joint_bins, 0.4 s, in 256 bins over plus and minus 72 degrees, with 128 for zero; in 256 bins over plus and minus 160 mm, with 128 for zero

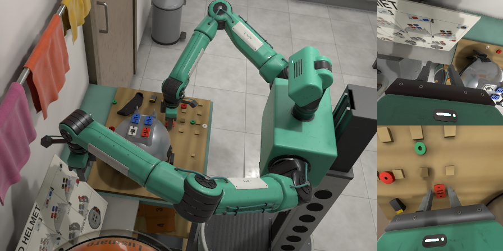R joints 111 37 -126 114 -83 63 61, 514 -175 34, -1 0 -100, -15 99 0, 39. L joints 126 33 -124 65 -58 92 26, 705 317 312, 0 0 -100, 4 -100 0, 45. Torso joints 505. Base. Camera 388 966 1350, 3 -66 -75, -98 -15 10

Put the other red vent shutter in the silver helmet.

128 128 128 128 128 128 128 90 128 128 128 128 128 128 128 105 128 128 128 128
